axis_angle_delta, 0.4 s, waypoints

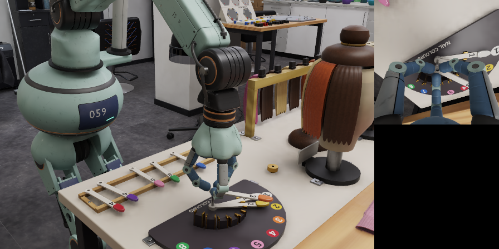R 602 -124 50, -4 -1 -100, 90 42 -5, 11, tips 0 -12 132, 12 6 133, -12 6 133. Base. Camera 995 -644 448, -62 70 -36, 75 67 1

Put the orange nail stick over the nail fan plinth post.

position: 0.0 0.0 -1.1; rotation: -0.08 -0.70 -0.71 0.2; gripper: 0.0; thumb: 0.0 0.3 -0.2; index: -0.6 -0.2 -0.3; middle: 0.6 -0.2 -0.3
base: 0.0 0.0 0.0
